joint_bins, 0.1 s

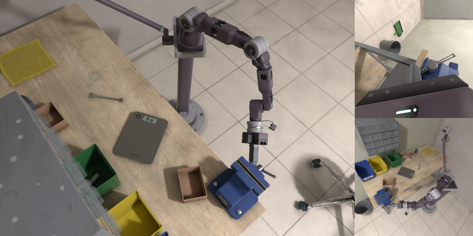R joints -43 73 -14 73 70 -34 37, 717 223 0, 89 -10 -45, 46 34 82, 0. Camera 1073 -124 1092, -48 4 -87, 5 100 2

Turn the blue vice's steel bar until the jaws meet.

126 117 126 136 131 130 123 0
